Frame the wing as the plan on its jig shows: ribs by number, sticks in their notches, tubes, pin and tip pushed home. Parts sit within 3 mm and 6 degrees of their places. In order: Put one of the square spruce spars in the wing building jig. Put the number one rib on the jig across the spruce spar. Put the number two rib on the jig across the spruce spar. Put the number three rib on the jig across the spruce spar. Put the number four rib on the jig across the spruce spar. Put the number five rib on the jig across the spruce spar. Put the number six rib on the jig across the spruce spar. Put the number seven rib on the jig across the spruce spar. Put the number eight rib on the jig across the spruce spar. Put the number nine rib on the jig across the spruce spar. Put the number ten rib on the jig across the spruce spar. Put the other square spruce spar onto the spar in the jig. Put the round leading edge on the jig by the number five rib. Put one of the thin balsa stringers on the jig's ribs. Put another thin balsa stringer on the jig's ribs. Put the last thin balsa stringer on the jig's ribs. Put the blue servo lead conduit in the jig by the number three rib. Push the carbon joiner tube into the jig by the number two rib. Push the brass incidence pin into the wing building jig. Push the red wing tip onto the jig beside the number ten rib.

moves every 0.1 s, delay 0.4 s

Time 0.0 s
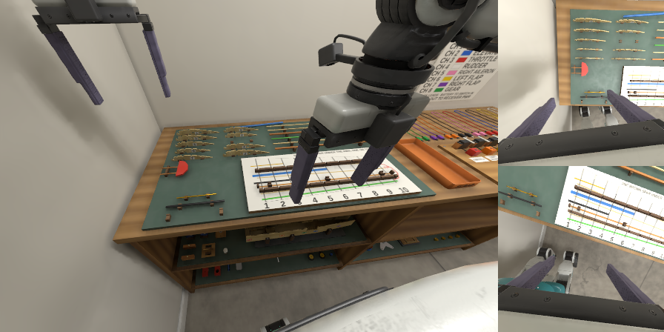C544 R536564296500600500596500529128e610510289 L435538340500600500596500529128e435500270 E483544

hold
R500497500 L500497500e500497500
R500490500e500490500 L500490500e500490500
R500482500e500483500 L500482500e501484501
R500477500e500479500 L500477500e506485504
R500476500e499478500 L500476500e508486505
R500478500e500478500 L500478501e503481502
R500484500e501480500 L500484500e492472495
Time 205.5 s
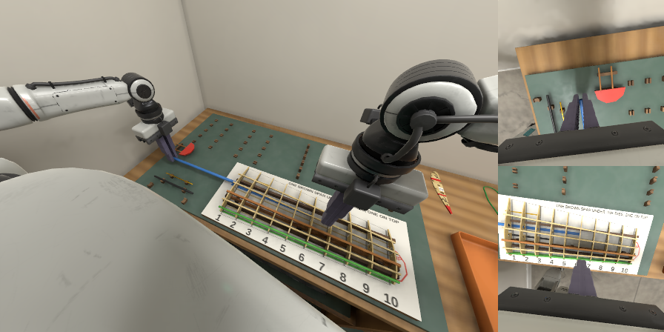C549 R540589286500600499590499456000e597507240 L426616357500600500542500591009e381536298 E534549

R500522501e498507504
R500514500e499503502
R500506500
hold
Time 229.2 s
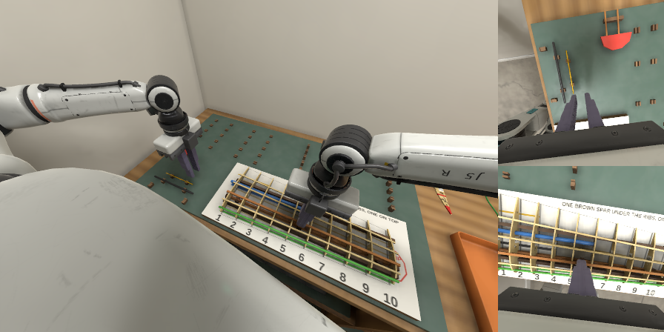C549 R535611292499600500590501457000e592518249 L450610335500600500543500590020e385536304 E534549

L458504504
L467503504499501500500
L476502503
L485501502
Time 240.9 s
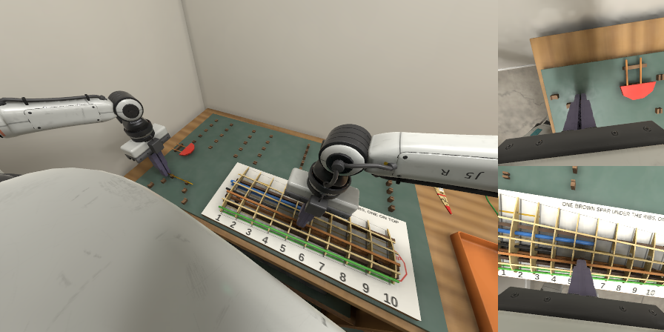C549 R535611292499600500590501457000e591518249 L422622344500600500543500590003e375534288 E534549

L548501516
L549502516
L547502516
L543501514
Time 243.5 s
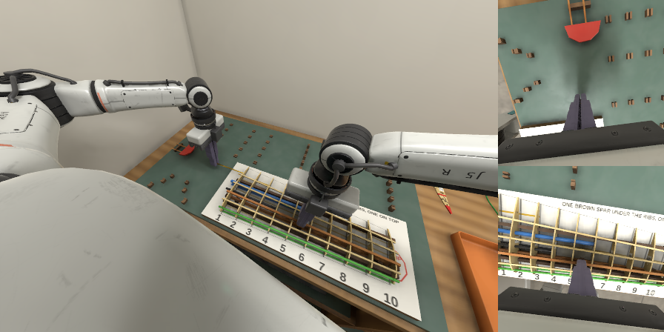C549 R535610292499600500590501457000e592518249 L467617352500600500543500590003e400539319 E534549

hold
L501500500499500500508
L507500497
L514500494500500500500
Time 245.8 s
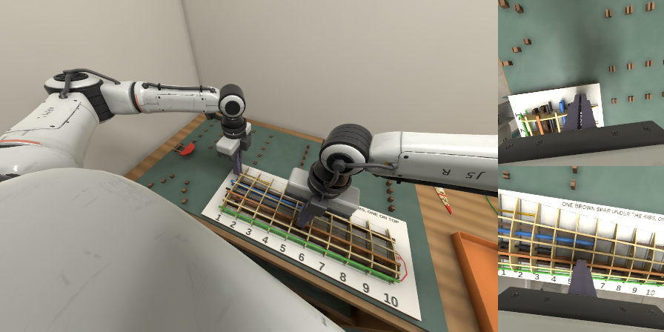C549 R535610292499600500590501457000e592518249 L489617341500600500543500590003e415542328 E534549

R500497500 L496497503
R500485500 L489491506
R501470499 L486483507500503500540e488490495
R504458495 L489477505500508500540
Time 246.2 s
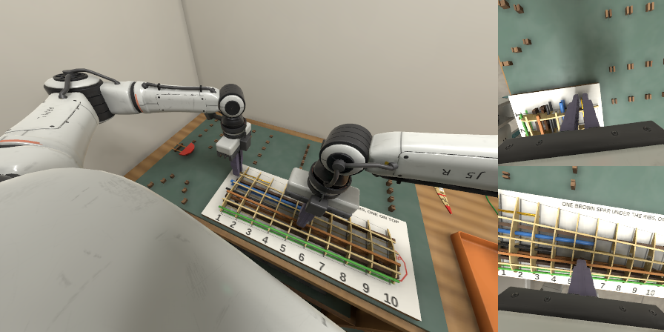C549 R535610292499600500590501457000e592518249 L489617341500600500543500591010e415541328 E534549

R509455490500500500540 L492481504500512500540
R516458483500501500540 L492492505500516500540
R522464476500502500540 L490500506500518501540
R527472471500503500540e521483465 L490501506500518501535
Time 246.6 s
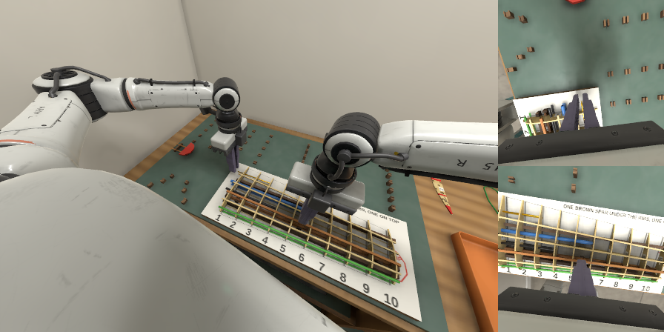C549 R535604292500600500590500457000e592515247 L485613343501600500544500590010e412539326 E534549

R530477467499503500540 L491501506500518500500
R531479466499503500540 L490501506500519500500
R531480466499503499540 L490502506500519500500
R531480466499503499540 L491502507500518500500
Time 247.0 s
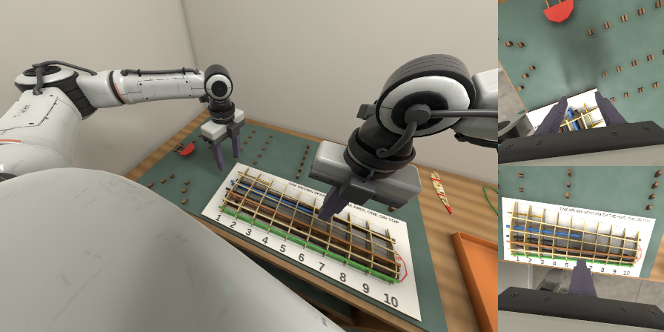C549 R541585285499600501590501456003e599506237 L481608345500600500564500577079e409538325 E534549

R531480466499503500540e516499453 L490501507500518500500
R531479466499503500524 L490501506501518500500
R531479466499503500500 L490501506501518500500
R531480466499503500500 L490501506500519500500
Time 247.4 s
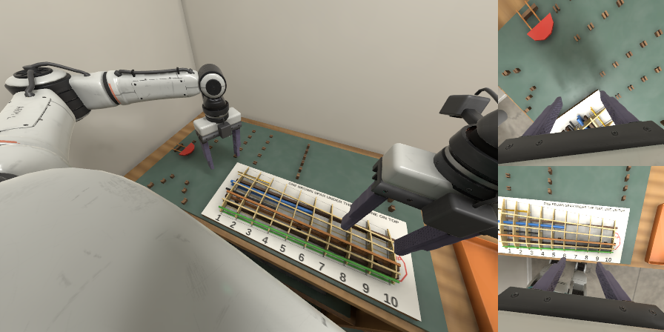C549 R555575270500600501587501452083e609502218 L477609348500600499583500556093e406538323 E534549

R530481468499502499500 L490502506500519500500
R527483471499502499500e502509464 L491502506500518501500
R522486477e500506471 L490501506500518501500
R517489483499502500500 L490501506500518500500
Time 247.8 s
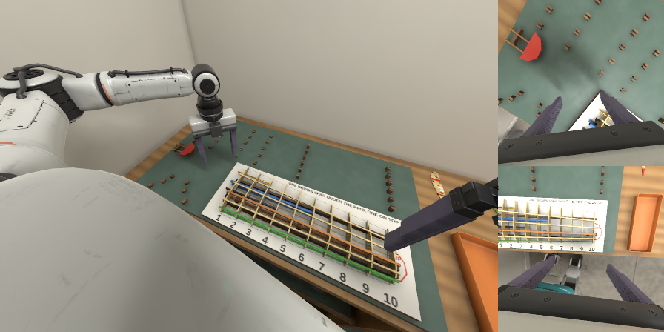C549 R568566255499600501585501448128e616504196 L472609351501600500595500531093e403538321 E534549

R511493489 L490502507500518500500
R505497494 L491502507500519500500
R502499498 L491501506500519500500
L490501506500518500500
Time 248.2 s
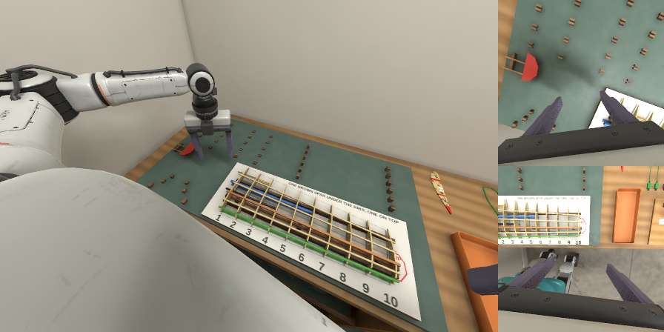C549 R580558242500600502584501445128e618509179 L468610354500600500600500502093e401538320 E534549

L490501506501518500500
L490501506501518500500
L491501506500519500500
L491502507500519500500
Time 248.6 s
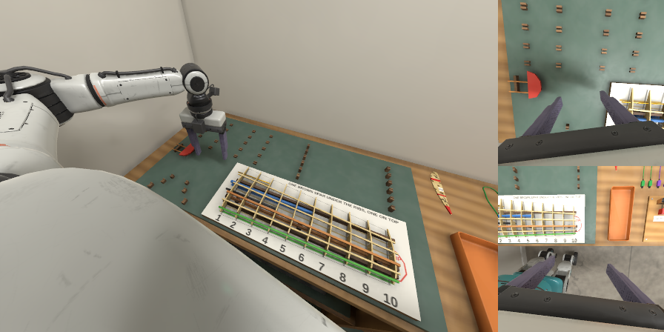C549 R583557239499600501583501444128e618510175 L464610356500600499596500474093e399538318 E534549

L490502507500518500500
L490501506500518500500
L490501506500518500500
L490501506501518501500
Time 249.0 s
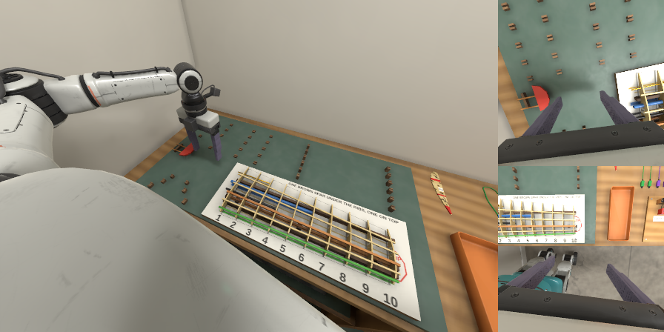C549 R583557239500600501583501444128e618510175 L460611359500600500585500448093e397538317 E534549

L490501506501519501500
L490501506500519500500
L490502506500518500500
L491502506500518500500
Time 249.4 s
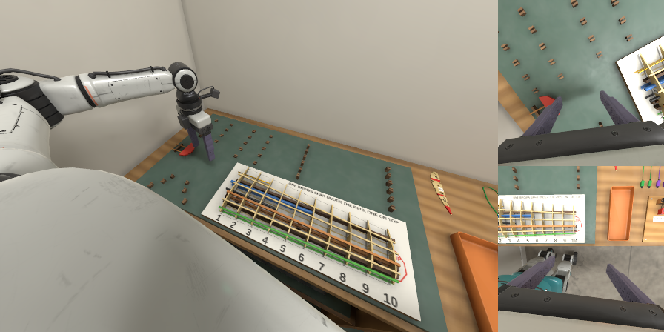C549 R583557239500600501583501444128e618510175 L455612362500600499567499426093e396538316 E534549

L491501506500518500500
L490501506500518500500e498497499
L490501507500519500500e497496499
L490501507500519500500
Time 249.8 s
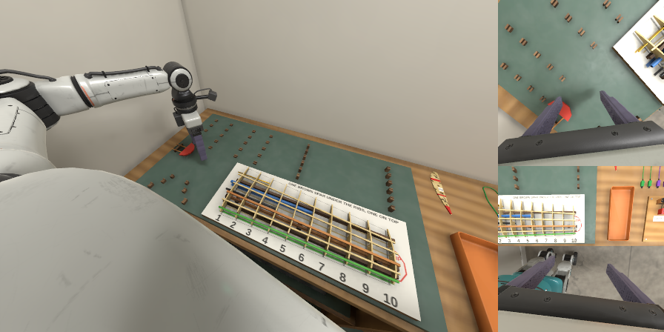C549 R583557239500600501583501444128e618510175 L451612365500600500543500410093e395539315 E534549

L491501506500518500500
L490501506501518500500
L490501506501518500500
L490501506500518500500
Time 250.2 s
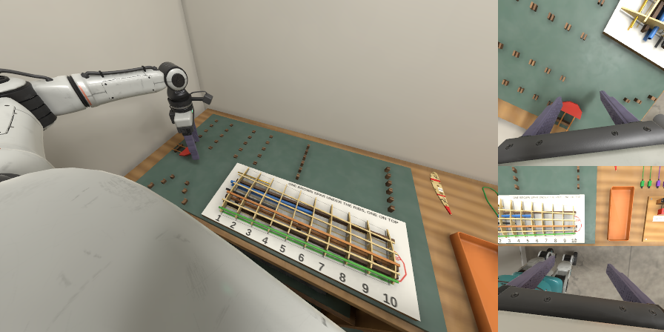C549 R583557239500600501583501444128e618510175 L446613368500600500516500401093e394538314 E534549

L491502506500518500500
L492502506500517501500
L493501505500514501500
L495500503500510500500
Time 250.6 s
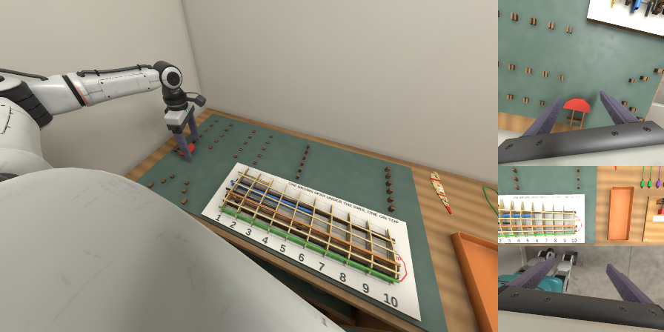C549 R583556239500600501583501444128e618510175 L442613370500600500488500401093e393538313 E534549

L496500502501506500500
L498500501501503500500
L500500500500502500500
L500500500
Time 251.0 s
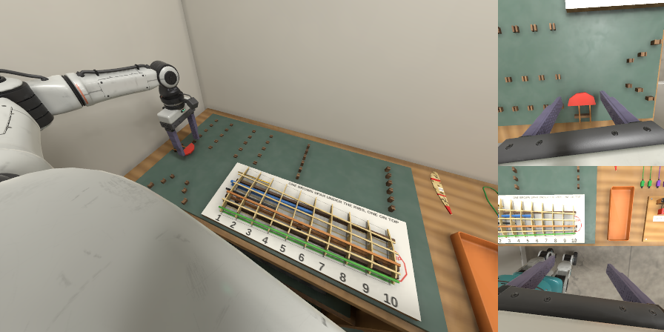C549 R583556239500600501583501444128e618510175 L439614373500600500463500407093e393538314 E534549

hold
hold
hold
hold
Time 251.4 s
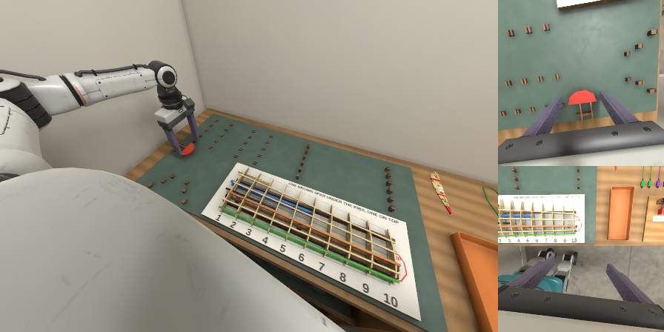C549 R583556239500600501583501444128e618510175 L437614373500600500457500410093e393538313 E534549

L500509500
L501518500
L501519499
L500514499
L500508500
hold
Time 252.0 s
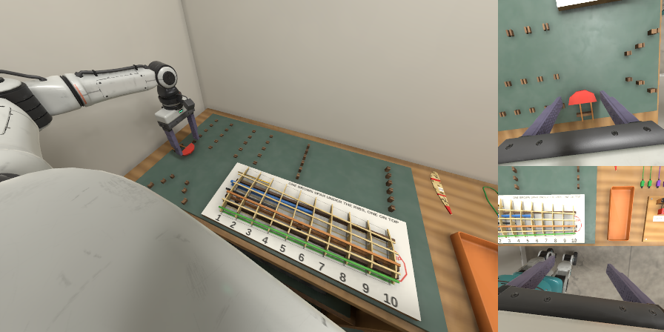C549 R583556239500600501583501444128e618510175 L437615373500600500457500410093e393538313 E534549

L500501500
L500500500500500500473
hold
L500500500
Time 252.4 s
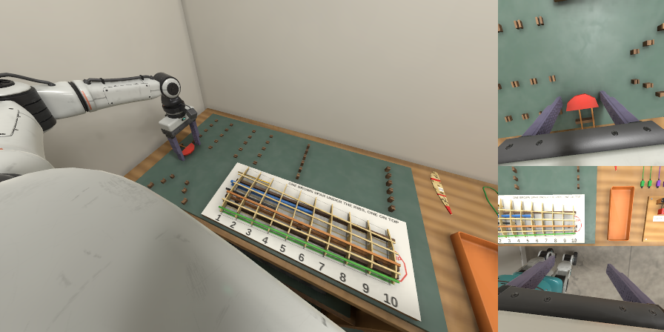C549 R583556239500600501583501444128e618510175 L438622373500600500457500410093e394539314 E534549

hold
hold
hold
L500500500500500500494
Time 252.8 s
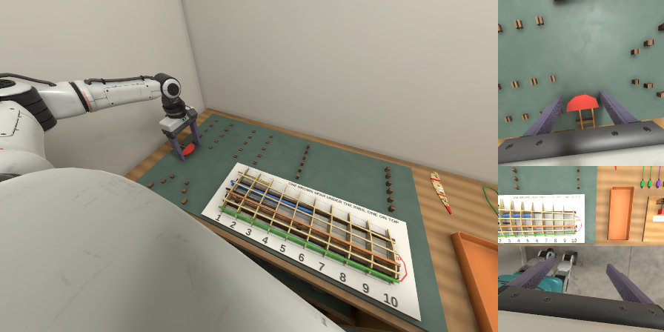C549 R583556239500600501583501444128e618510175 L438622373500600500457500410081e394539314 E534549

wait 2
L500487500
L501474499500499500500
L509465496500498500500
L520465491500497500500
L533478486499496500500
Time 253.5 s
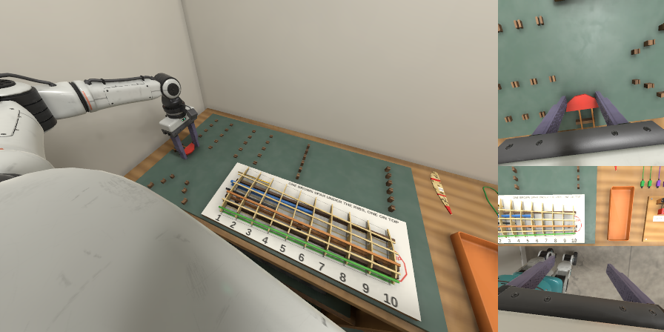C549 R583556239500600501583501444128e618510175 L438621373500600500457500410071e394539314 E534549

L543492482499494500500e513497513
L547499480500493500500e517498515
L548500480500494500500e519499515
L548500480499494499500
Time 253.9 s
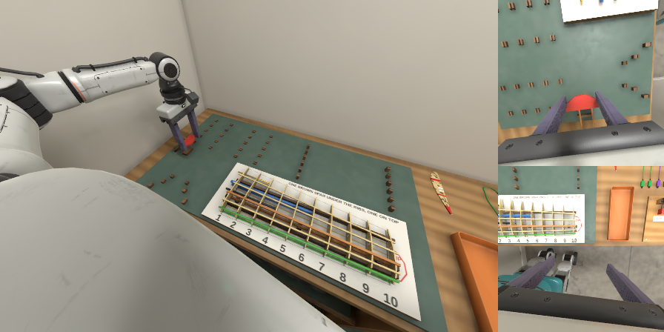C549 R583556239500600501583501444128e618510175 L444607370500600501460501408071e393537313 E534549

L547500480499493499500
L547501479500493500500
L547500480500493500500
L547500480500493499500e533498516
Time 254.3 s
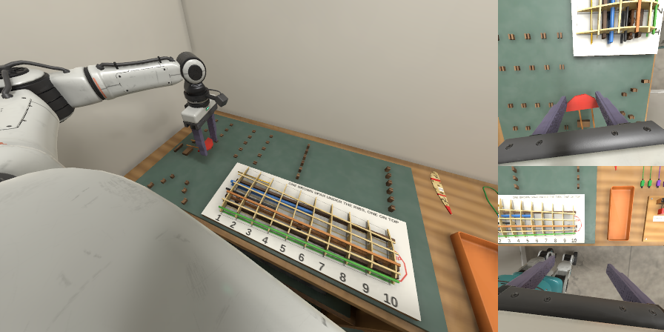C549 R583557239500600501583501444128e618510175 L465606362499600501469500405071e401537319 E534549

L547500480500493499500
L548499480500493500500
L548499480500494500500
L547500480500494499500
